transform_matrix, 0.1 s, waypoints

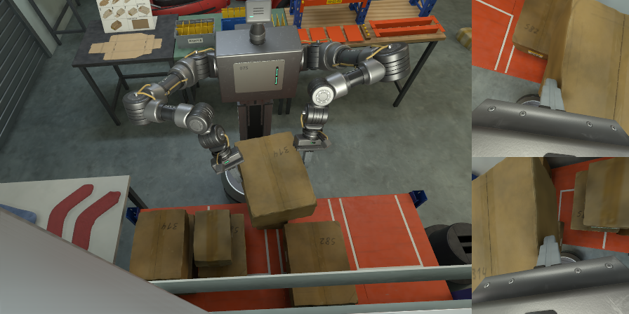R 581 -113 387, 35 38 -86, 28 -92 -29, 0. L 538 144 389, 45 -11 -89, 8 -98 16, 0. Base. Camera 1081 -92 1318, -54 -3 -84, 4 100 -6
right matrix: 0.892 0.282 0.353 0.581 0.140 -0.915 0.378 -0.113 0.430 -0.287 -0.856 0.387; gripper: 0.000
left matrix: 0.892 0.076 0.446 0.538 0.140 -0.984 -0.112 0.144 0.430 0.163 -0.888 0.389; gripper: 0.000
base: 0.000 0.000 0.000

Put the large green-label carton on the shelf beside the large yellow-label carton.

right matrix: 0.885 0.317 0.341 0.577 0.158 -0.893 0.422 -0.101 0.438 -0.320 -0.840 0.394
left matrix: 0.883 0.076 0.463 0.538 0.162 -0.976 -0.148 0.134 0.441 0.205 -0.874 0.396
base: 0.011 0.000 0.031
